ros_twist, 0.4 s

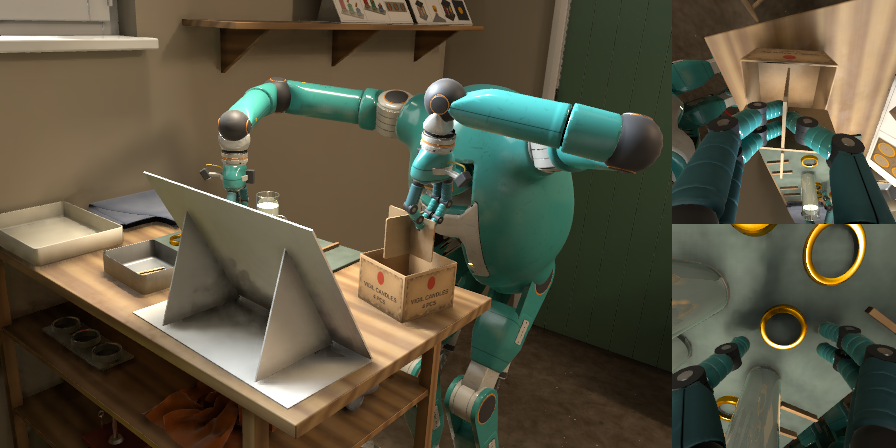R 515 -320 58, 1 0 -100, -70 -71 0, 68, tips 0 -43 146, 12 42 147, -12 41 147. L 415 179 179, -6 -16 -98, 99 -9 -5, 0, tips 0 8 145, 12 -6 146, -12 -6 146. Base. Camera 1279 912 546, -63 -71 -32, -76 65 4

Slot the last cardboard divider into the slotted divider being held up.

right_twist: {linear: {x: 0.000, y: -0.001, z: -0.012}, angular: {x: 0.00, y: 0.00, z: 0.00}}
right_gripper: {position: 0.067}
right_thumb: {thumb_x: 0.000, thumb_y: 0.000, thumb_z: 0.000}
right_index: {index_x: 0.000, index_y: 0.000, index_z: 0.000}
right_middle: {middle_x: 0.000, middle_y: 0.000, middle_z: 0.000}
left_twist: {linear: {x: 0.000, y: 0.000, z: -0.003}, angular: {x: 0.00, y: 0.00, z: 0.00}}
left_gripper: {position: 0.000}
left_thumb: {thumb_x: 0.000, thumb_y: 0.000, thumb_z: 0.000}
left_index: {index_x: 0.000, index_y: 0.000, index_z: 0.000}
left_middle: {middle_x: 0.000, middle_y: 0.000, middle_z: 0.000}
cmd_vel: {linear: {x: 0.000, y: 0.000}, angular: {z: 0.000}}
